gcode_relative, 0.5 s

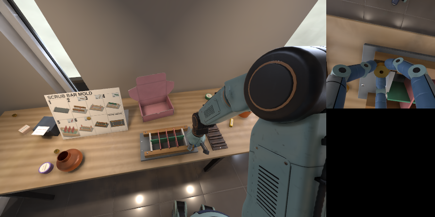R 357 93 74, -1 0 -100, 3 100 0, 19, tips 0 -16 146, 16 7 147, -16 10 146. Base. Head 8 50. Camera 48 221 746, 64 9 -76, 14 -99 0

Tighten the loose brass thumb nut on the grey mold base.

G91 G1 X-0.2 Y0.5 Z0.2 A0.0 B-0.2 C-59.1 S4.0
M100 (index) -1.2 1.4 0.1
